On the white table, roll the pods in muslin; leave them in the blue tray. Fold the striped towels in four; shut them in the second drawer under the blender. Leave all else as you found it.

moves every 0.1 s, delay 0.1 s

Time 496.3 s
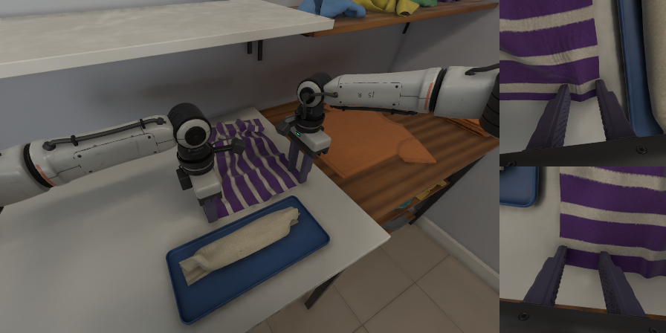C544 R535617361501600500455500589043e586529310 L474617328500600501543501410035e411548287 E490545

hold
R501504499
hold
L500505500
R501505499500500500494 L500505500499500500492
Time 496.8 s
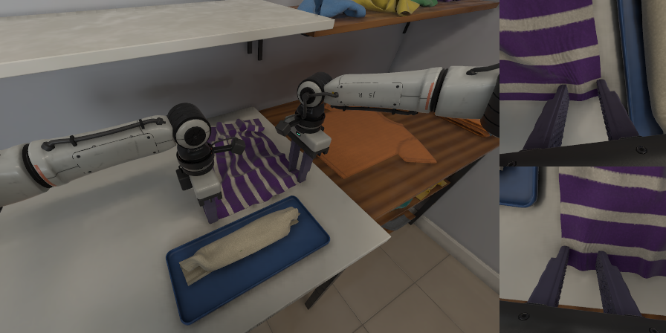C544 R535617361501600500455500589037e586529309 L474617327500600501543501410039e411548286 E490545

L500504499
hold
hold
L500505500500500500490
hold
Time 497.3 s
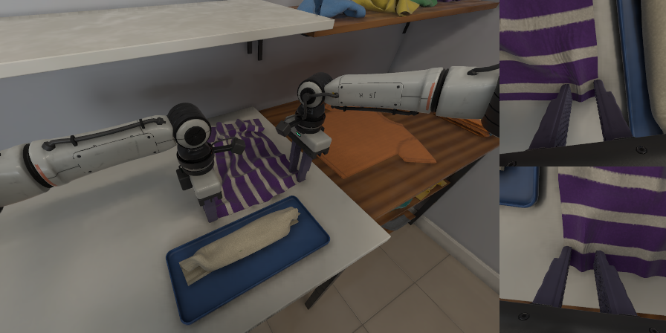C544 R535617360500600501455500589031e586529309 L474617327500600501543500410024e411548286 E490545

R501504500500500500495 L500505500499500500504
hold
R500505500 L500504499
hold
hold
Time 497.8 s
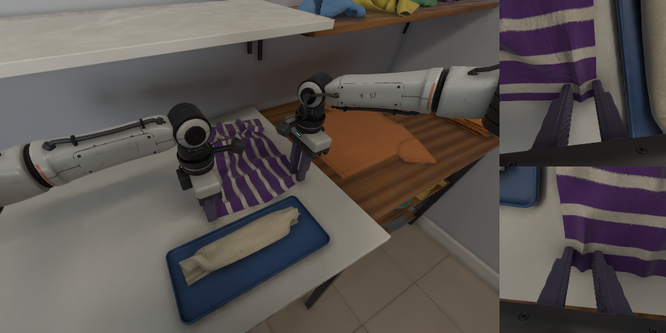C544 R535617360500600501455500589026e586529309 L474617327500600500543500410027e411548286 E490545

R501504500
R501504500500500500494 L499504500500500501492
hold
hold
L500504500
R501505499
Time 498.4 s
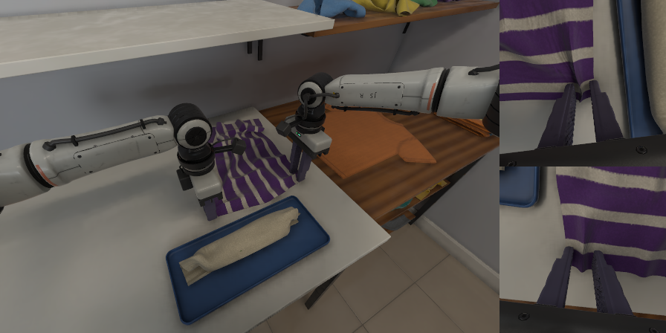C544 R535617360500600501455499589021e586529309 L474617327500600501543501410020e411548286 E490545

hold
R500505500499501500494 L500504499500500500496
hold
R501504500500500500500
L500504500499500500500
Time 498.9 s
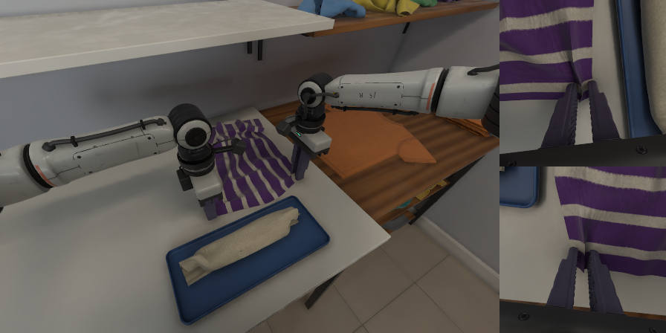C544 R535617360500600500456500590014e586529309 L474617327500600501543501410016e411548286 E490545

R501505499500500500495 L500503499499500500494
hold
L499504500
R500504499
R500504499499500500497 L500504499500500500497
hold
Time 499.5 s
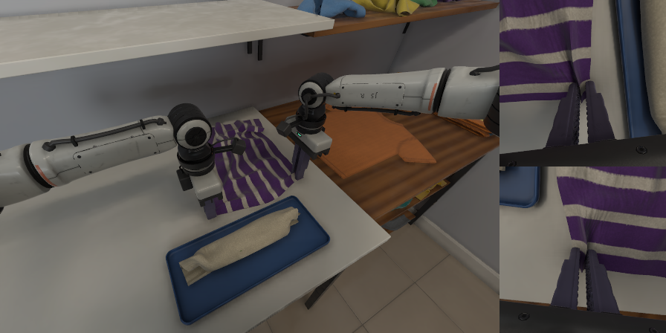C544 R536617360500600501456499590009e587529309 L474617327500600501543501410009e411548286 E490545

R501504500500500500504 L500504499499500500504
hold
R501504499500500499495 L500504499499500500495
R501505499
hold
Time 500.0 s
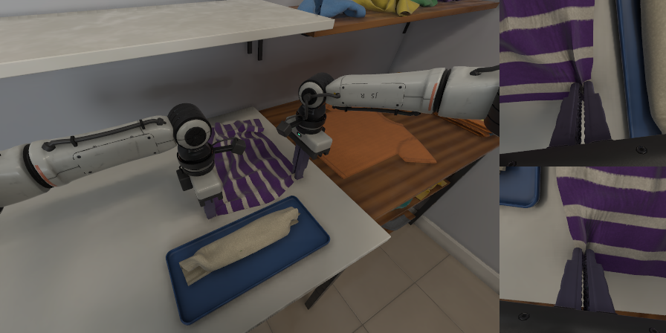C544 R536617360500600501455499589004e587529309 L474617327500600501544500410006e411548286 E490545

hold
L500505499
hold
hold
L500504499
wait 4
R500499500501500501500 L500498499502500501500
R500493499502499503500 L500492499504499501500
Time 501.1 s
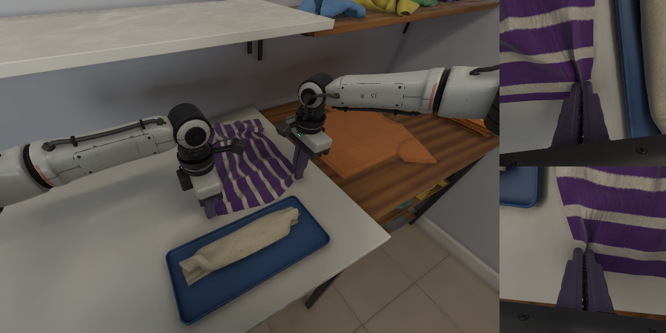C544 R536617360501600501455499589002e587529309 L474617327500600501544500410003e411548286 E490545

R500486500504499504500 L499486500505498501500
R499481500504499503500 L498482499505498501500
R498480499504498503500 L498481499506498502500
R497480499505498504500 L498480499506498502500
R497478499505499505500 L497478498506499502500
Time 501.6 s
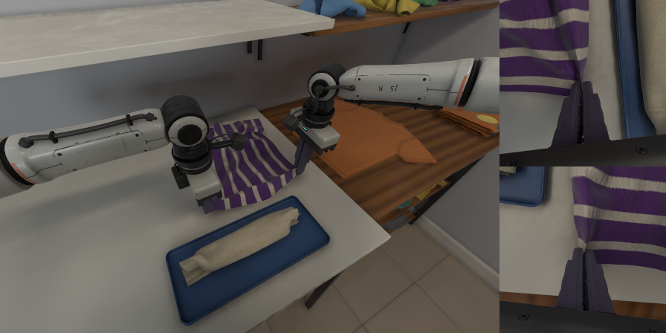C544 R535610359495600508453491588002e593525305 L474609326498599510546510412003e408544285 E490545

R495477498505500504500 L496477498506499501500
R493476497505500504500 L494476497507499501500
R491475496505500504500 L491475496507499501500
R489475495505500504500 L489475495507499501500
R487474494506501504500e506487493 L487474494507500501500e485484490
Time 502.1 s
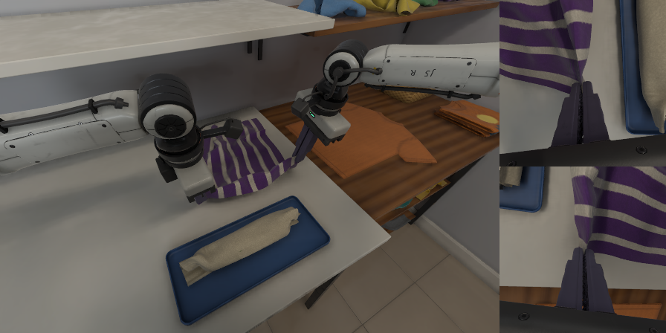C544 R532597358487598518454478586002e600521301 L471596325495597523548523415003e404538284 E490545

R486473493506501505500 L485473493507500501500
R484471493506500505500 L484472493508499501500
R484471493506500505500 L484471493508499501500
R484471492505500505500 L484470493507499501500
R484470493505500504500 L484470493507499501500
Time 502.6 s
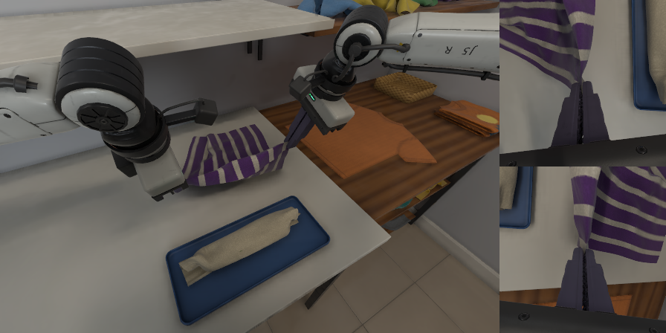C544 R524581354478593529458464583002e603515297 L463581321494592538548536420003e395530278 E490545

R485469493504500503500 L484469493506499501500
R485469493503500503500 L485469493504499500500
R485469493503500503500 L486470493503499500500e488484486
R485469494502500503500 L486470494504499500500e488477482
R486469494502500502500 L486469494504499500500e488476480
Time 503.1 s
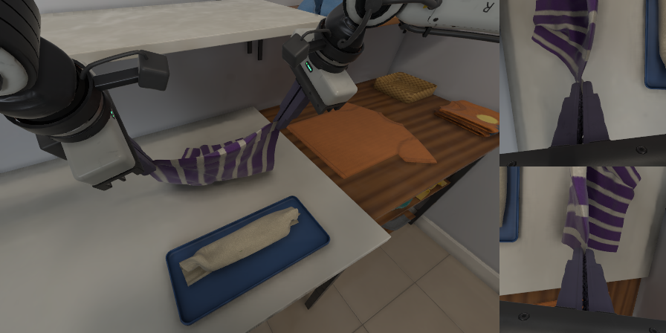C544 R515564350473589536460455580002e602509296 L454563317493588547550544425003e388522270 E490545

R486471494502500502500 L486470494503500500500
R486471494502501502500e492484497 L487471494503500500500
R487472494502501502500 L487473494503499500500
R488473495502500502500 L487474494503499500500e492488484
R488475495502500502500 L488475495503499499500e492485480
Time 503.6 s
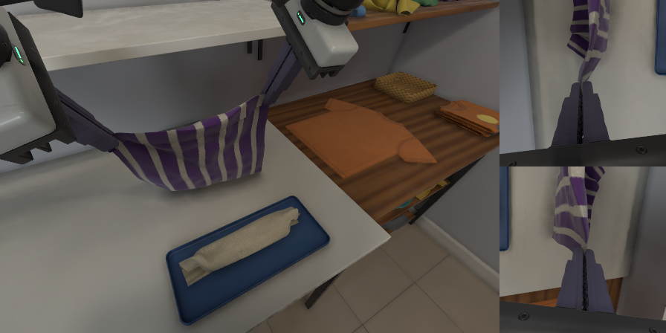C544 R508547347470587540463451579002e598501295 L446547313493585553550549429003e382513261 E490545

R489476495502500502500 L489476496503499499500e494488483
R489478495502500502500 L490478496
R490480497 L491480496502500500500
R492483497501500501500 L491482497
R492485496501500501500 L492485497502499500500
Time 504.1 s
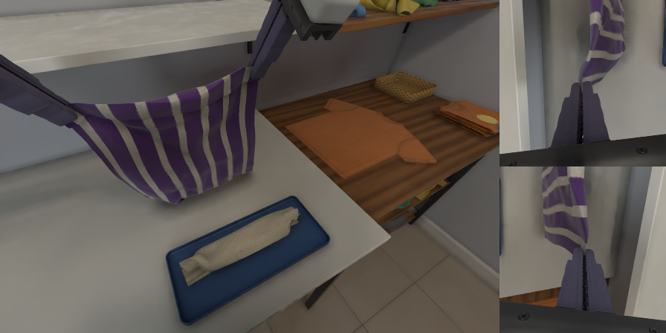C544 R501534344467584542465447577002e593496294 L440534311493582557552551431003e379508253 E490545

R496490498501500501500 L496491498
hold
hold
hold
hold
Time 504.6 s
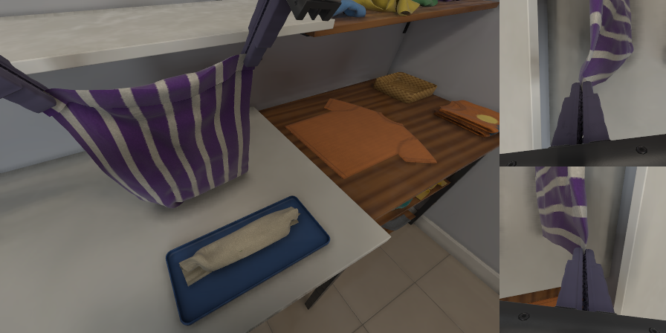C544 R499529343466584543465446577002e592494293 L438529310493581558552553433003e378507251 E490545

hold
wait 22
R500499500 L500498500
R500494500e499492499 L500493500e499493499
R500486500e500483499 L500486500e499485498
R500479500e499479500 L500480500e499480499
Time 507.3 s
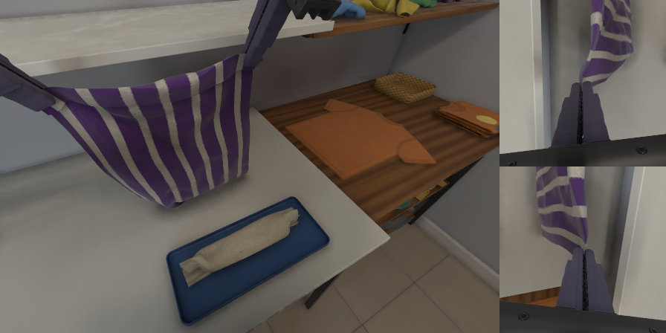C545 R500529343466584543465446577002e592494293 L438529310493581558552553433003e378508251 E490545

R500475500e498478500 L500475500e501478500
R500476500e499479500 L500476500e501479500
R500479500e500480500 L500480500e500481500
R500480500e500480500 L500480500e500481500
R500481500e500480500 L500481500e500481500
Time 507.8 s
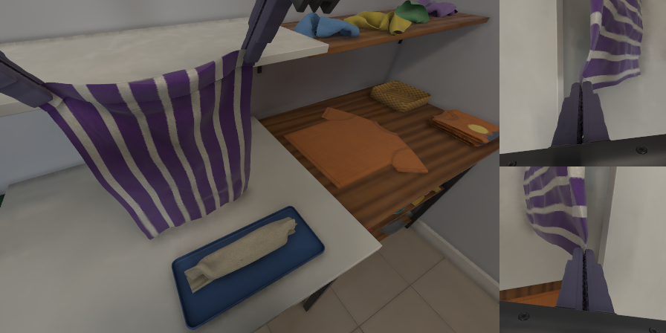C544 R499528343466584543465446577002e591494293 L438528310493581558552552433003e379507251 E490545

R500481500e500480500 L501481499e499481500
R500480500e500480500 L500481500e500480500
R500480500e500480500 L500481500e499480499
R500485500e501482501 L500485500e498482499
R500492500e501488501 L500492500e498489499
